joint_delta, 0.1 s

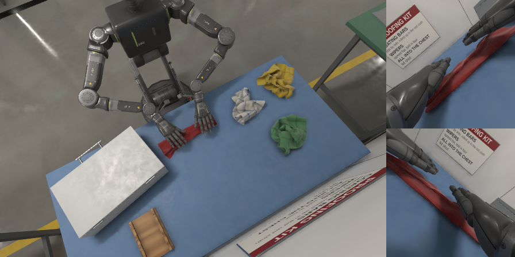R joints 72 39 -95 98 7 -44 84, 593 -105 848, 39 12 -91, 88 24 41, 30, tips 58 103 74, 26 144 97, 4 153 102, -18 145 97, -40 123 85. L joints 79 31 -105 96 6 -49 94, 591 62 845, 39 -12 -91, -89 21 -41, 30, tips 55 -104 74, 27 -144 96, 5 -153 102, -17 -144 97, -40 -123 86. Torso joints 286. Base. Camera 1054 -152 2019, -36 12 -92, 46 88 -6

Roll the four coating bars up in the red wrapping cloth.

R491505502513489493505499t498501500i500500500m500500500r500500500l500500500 L493503501512490490504501t501500500i500499499m500500500r500500500 B500500500
